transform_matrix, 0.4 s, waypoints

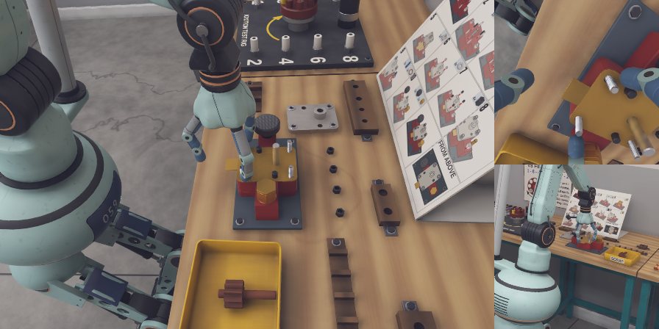R 329 -3 895, 0 0 -100, 99 13 0, 90, tips 0 -52 147, 46 26 147, -46 26 147. Base. Camera 467 -460 1359, -16 67 -72, 98 17 -7
matrix: -0.130 0.992 -0.001 0.329 0.992 0.130 0.001 -0.003 0.001 -0.001 -1.000 0.895; gripper: 0.090; thumb: 0.000 -0.052 0.147; index: 0.046 0.026 0.147; middle: -0.046 0.026 0.147
base: 0.000 0.000 0.000

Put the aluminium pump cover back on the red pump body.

matrix: -0.241 0.971 -0.001 0.334 0.971 0.241 0.001 0.004 0.001 -0.001 -1.000 0.925; gripper: 0.067; thumb: 0.000 -0.040 0.147; index: 0.035 0.020 0.147; middle: -0.036 0.020 0.147
